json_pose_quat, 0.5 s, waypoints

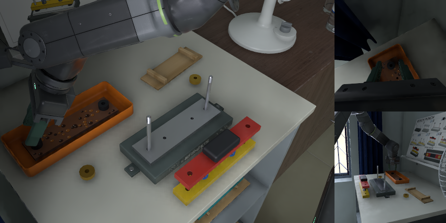R 708 243 60, 31 39 -87, 79 -62 0, 42. Camera 273 478 576, 34 -59 -73, -85 -53 3
{"arm": {"position": [0.708, 0.243, 0.060], "rotation": [0.114, -0.868, -0.424, -0.232], "gripper": 0.042}}

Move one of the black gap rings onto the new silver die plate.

{"arm": {"position": [0.708, 0.242, 0.029], "rotation": [0.114, -0.869, -0.423, -0.231], "gripper": 0.002}}
